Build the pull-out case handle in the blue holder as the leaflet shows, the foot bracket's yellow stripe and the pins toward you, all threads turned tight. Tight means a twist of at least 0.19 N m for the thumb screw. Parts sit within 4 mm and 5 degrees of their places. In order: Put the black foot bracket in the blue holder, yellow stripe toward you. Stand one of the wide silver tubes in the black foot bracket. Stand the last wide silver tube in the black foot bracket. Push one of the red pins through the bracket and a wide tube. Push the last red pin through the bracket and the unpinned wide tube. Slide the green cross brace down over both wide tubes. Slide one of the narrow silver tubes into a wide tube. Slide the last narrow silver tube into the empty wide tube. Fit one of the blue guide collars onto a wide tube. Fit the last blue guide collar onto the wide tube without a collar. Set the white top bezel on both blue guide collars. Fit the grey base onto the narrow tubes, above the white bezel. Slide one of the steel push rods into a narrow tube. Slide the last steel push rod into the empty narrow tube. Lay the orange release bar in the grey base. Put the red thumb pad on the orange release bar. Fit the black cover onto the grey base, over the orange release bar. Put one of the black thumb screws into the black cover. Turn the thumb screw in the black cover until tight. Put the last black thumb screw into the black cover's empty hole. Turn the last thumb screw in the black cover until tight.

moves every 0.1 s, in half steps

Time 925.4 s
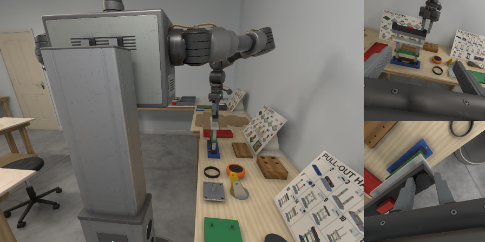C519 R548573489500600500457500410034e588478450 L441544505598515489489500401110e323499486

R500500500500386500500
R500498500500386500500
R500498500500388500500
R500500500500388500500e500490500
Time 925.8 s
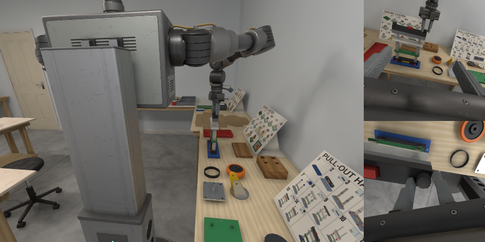C519 R548573489500600500537500407034e587477451 L441544505598515489489500401110e323499486

R500500500500386500500
R500500500500386500500
R500500498500388500500e494490504
R500500498502386500500
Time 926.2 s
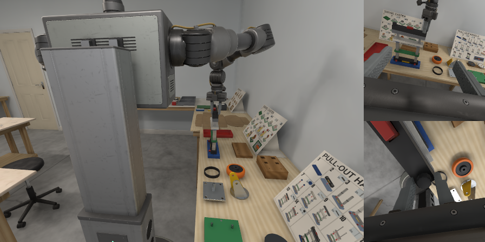C519 R548573489500600500593500464034e586475451 L441544505598516489489500401110e323499486

R500498500502386500500e504506496
R500500500500388500500
R500500500500386500500
R500500500500386500500
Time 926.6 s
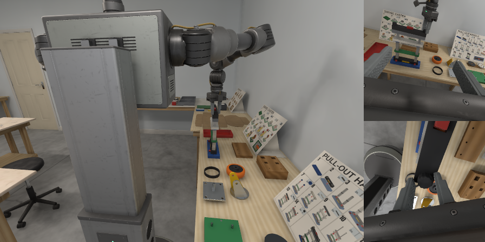C519 R548573489500600500589500545034e587475451 L441544505598516489489500401110e323499486

R500500500500388500500
R500500500500386500500
R500500500500388500500
R500500500500396500500
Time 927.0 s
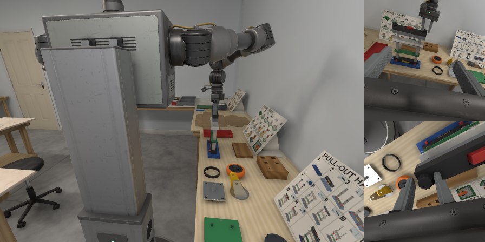C519 R548573489500600500527500596034e587475451 L441544505598515489489500401110e323499486

R500500500500432500500
hold
R500498498500496500500
R500498498500500500466
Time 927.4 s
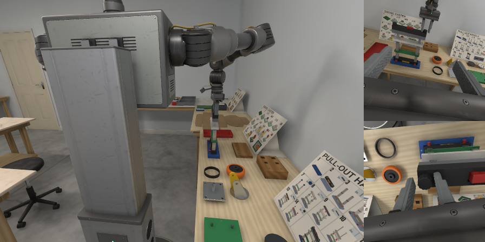C519 R548573489500600500497500600034e586475451 L441544505598516489489500401110e323499486

hold
hold
hold
hold
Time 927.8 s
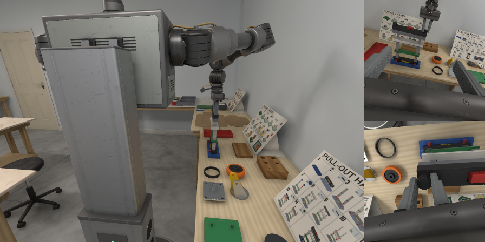C519 R548573489500600500497500600024e586475451 L441544505598516489489500401110e323499486

hold
hold
R500500500500522500500
R500500500500542500500
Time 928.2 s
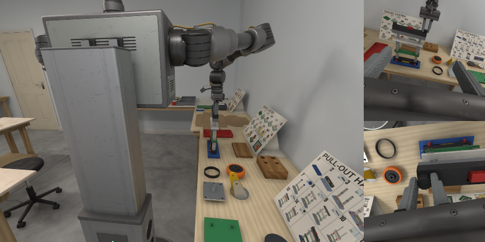C519 R548573489500600500503500600024e587475451 L441544505598515489489500401110e323499486

R500500500500552500500
R500500500500552500500
R500500500500552500500
R500500498500552500500
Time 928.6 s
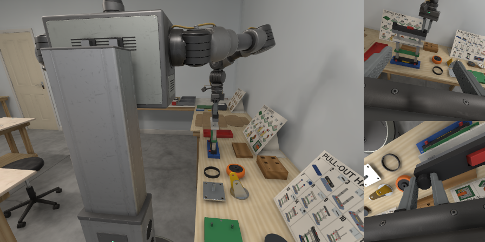C519 R548573489500600500540500592024e587476451 L441544505598516489489500401110e323499486

R500500498500552500500
R500500500500552500500
R500500500500552500500
R500500500500552500500
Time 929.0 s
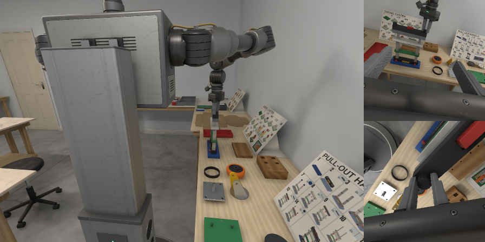C519 R548573489500600500571500570024e587477450 L441544505598516489489500401110e323499486

R500500500500552500500
R500500500500550500500
R500500498500552500500
R500500498500552500500e500498500
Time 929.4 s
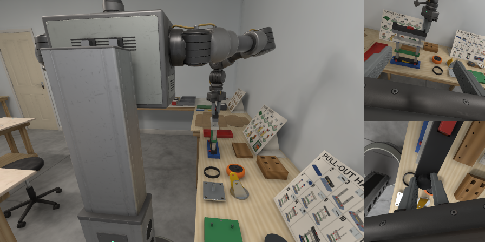C519 R548573489500600500592500538024e588479450 L441544505598515489489500401110e323499486

R500500500500552500500
R500500500500550500500
R500500500500552500500
R500500498500552500500
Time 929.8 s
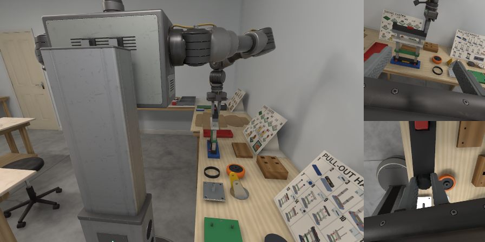C519 R548573489500600500600500501024e588479450 L441544505598515489489500401110e323499486

R500500498500552500500
R498500498500552500500
R498500500500552500500
R500500500500550500500e500498500
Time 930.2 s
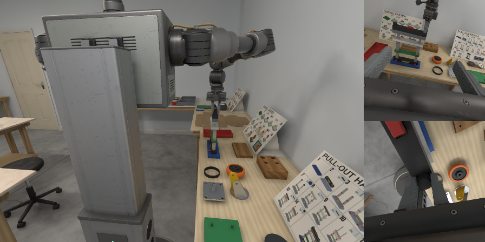C519 R548573489500600500593500464024e588480450 L441544505598516489489500401110e323499486

R500500500500552500500
R500500500500552500500
R500500500500552500500
R500500500500552502500
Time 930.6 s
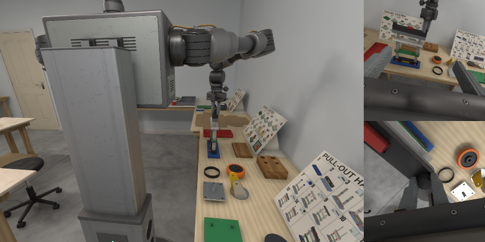C519 R548573489501600500573500431024e588480450 L441544505598515489489500401110e323499486

R500500498500552502500
R500500498500552500500
R498500500500550500500e498498502
R498500500500550500500
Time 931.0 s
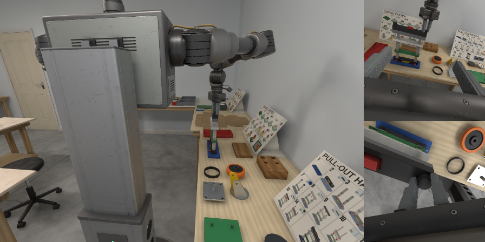C519 R548573489500600500542500409023e588481450 L441544505598516489489500401110e323499486

R500500500500552500500
R500500500500552500500
R500500498500552500500
R500500498500552500500
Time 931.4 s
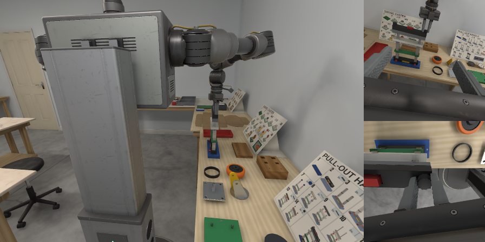C519 R548573489500600500505500400023e588482450 L441544505598516489489500401110e323500486

R500500500500552500500
R500500500500550500500e498488502
R500500500502552500500e494478504
R498500500502552500500
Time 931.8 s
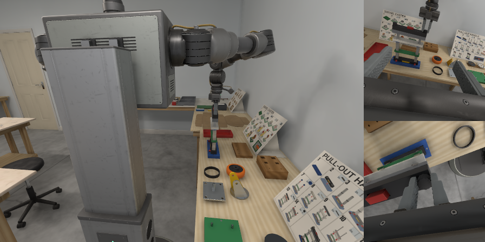C519 R548573489500600500467500405024e588480450 L441544505598515489489500401110e323499486

R500500500500552500500
R500500500500550502500
R500500500500552502500
R500500500500552500500
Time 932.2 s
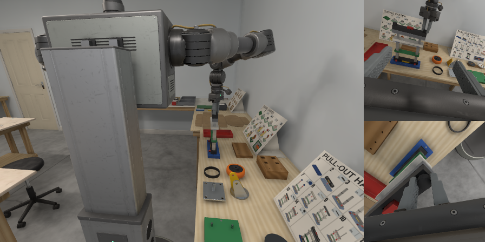C519 R548573489500600500434500425023e588481450 L441544505598516489489500401110e323499486

R500500500500552500500
R500500500500552500500e500496500
R500500500500550500500
R500500500500550500500
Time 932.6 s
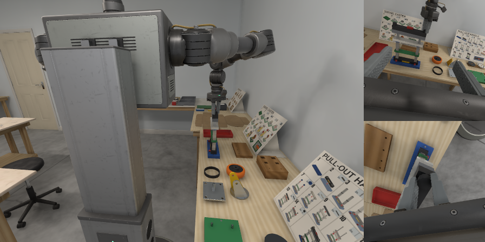C519 R548573489500600500411500454023e588481450 L441544505598515489489500401110e323499486

R500500498500552500500
R500500498500552500500
R500500500500552500500
R500500500500552500500
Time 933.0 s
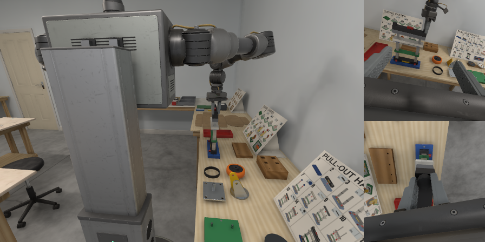C519 R548573489500600500400500491023e588482450 L441544505598516489489500401110e323499486

R500500500500552500500
R500500500500548500500
R500498500500530500500
hold
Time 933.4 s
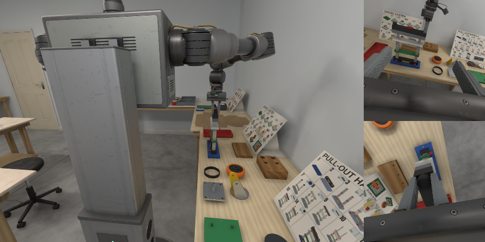C519 R548573489500600500403500523024e589483449 L441544505598516489489500401110e323499486

hold
R500500500500500500510
R498500500500500500509
hold
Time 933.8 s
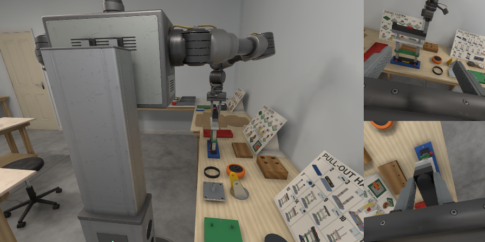C519 R548573489500600500403500524033e589483449 L441544505598515489489500401110e323499486

R500498498
R502500498500492500500e502492498
R500500500500454500500e498490502
R498500500500412500500
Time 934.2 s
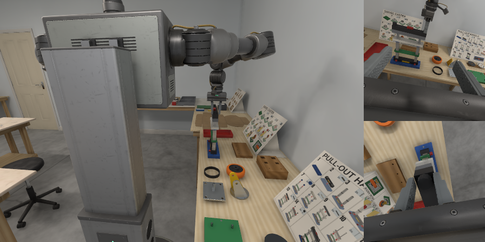C519 R548573489500600500401500510033e588482450 L441544505598516489489500401110e323499486

R500498500500392500500
R500500500500388500500e500494500
R500500500500386500500
R500500500500388500500
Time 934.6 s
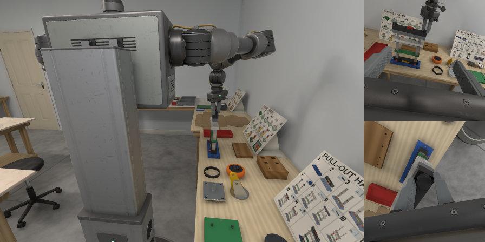C519 R548573489500600500424500435033e588481450 L441544505598516489489500401110e323500486

R500500500500386500500e498490502
R500500500500386500500
R500498500502388500500
R500500500502386500500e496490502
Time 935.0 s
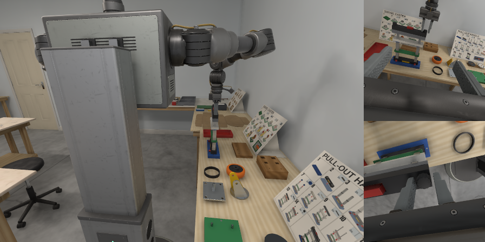C519 R548573489500600500497500400033e588480450 L441544505598515489489500401110e323499486

R500500500500388500500
R500500500500388498500
R500500500500388498500
R500498500500388500500e496490502
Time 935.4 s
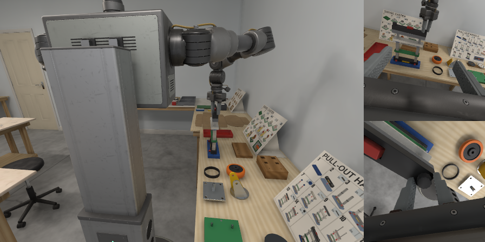C519 R548573489500600500572500430033e587478451 L441544505598516489489500401110e323499486

R500498498500388500500
R500500498500388500500
R500500500500388500500
R500500502500388500500e498488502
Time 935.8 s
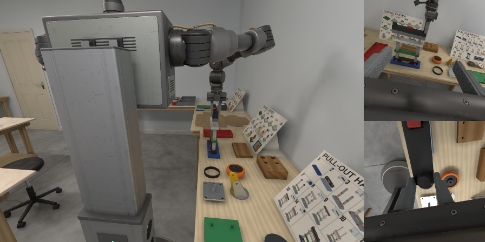C519 R548573489500600500600500506033e587476451 L441544505598515489489500401110e323499486

R500500500500388500500
R500500500500388500500
R500500498500386500500
R500498500500386500500e502506498
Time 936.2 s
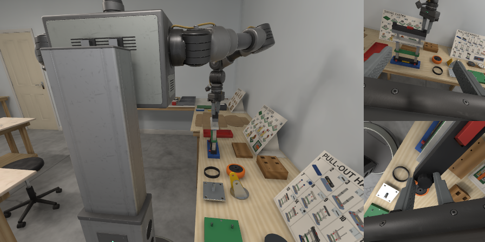C519 R548573489500600500564500577033e586475451 L441544505598515489489500401110e323499486

R500500500500386500500
R500500500500396500500
R500500498500434500500
R500500500500474500500
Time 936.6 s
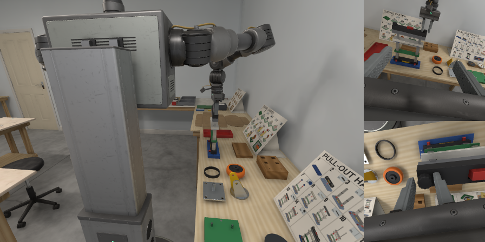C519 R548573489500600500499500600033e587475451 L441544505598516489489500401110e323499486

R500500500
R500500500500500500468
hold
hold
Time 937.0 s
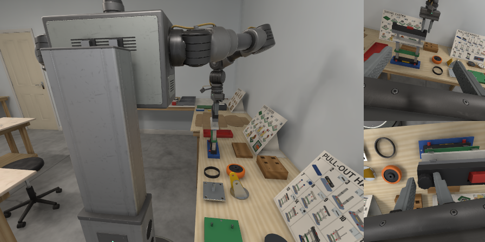C519 R548573489500600500497500600028e587475451 L441544505598515489489500401110e323499486

hold
hold
hold
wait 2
R500500500500522500500
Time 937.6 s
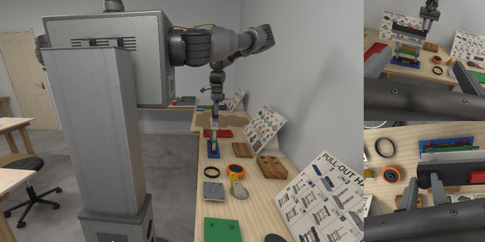C519 R548573489500600500499500600023e587475451 L441544505598515489489500401110e323499486

R500500500500544500500
R500500500500552500500
R500500498500552500500
R500500498500552500500e500498500
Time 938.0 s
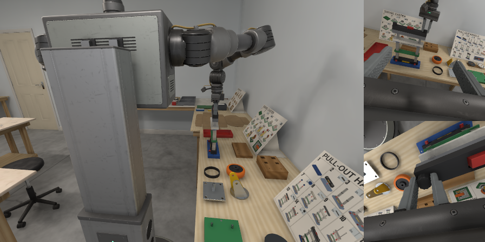C519 R548573489500600500536499593023e587477451 L441544505598516489489500401110e323499486

R500500500500552500500
R500498500500550500500
R500498500500552500500
R500500500500552500500
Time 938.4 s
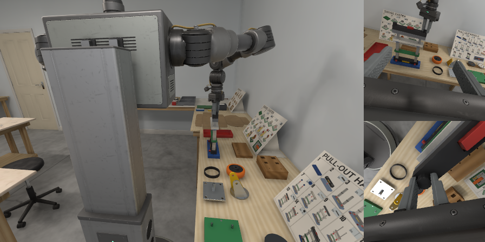C519 R548573489500600500568500573023e587477451 L441544505598516489489500401110e323499486

R500500500500552500500
R500498498500550500500
R500498498500550500500
R500500500500552500500e500498500
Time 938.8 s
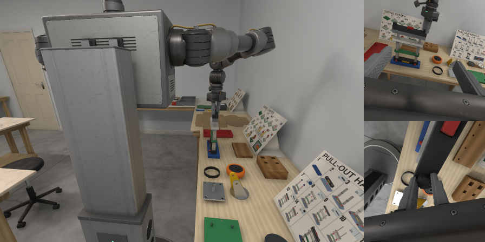C519 R548573489500600500590500543023e587478450 L441544505598516489489500401110e323499486

R500500500500552500500
R500498500500552500500
R500498498500552500500
R500498500500552500500
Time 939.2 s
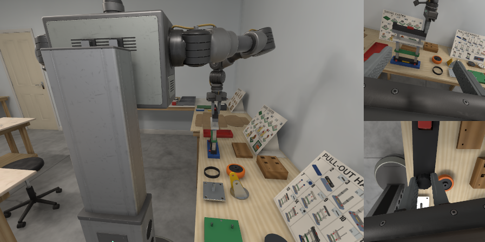C519 R548573489500600500600500506023e588478450 L441544505598516489489500401110e323499486

R500498500500552500500
R500498500500552500500
R500500498500550500500
R500500498500538500500e500496500
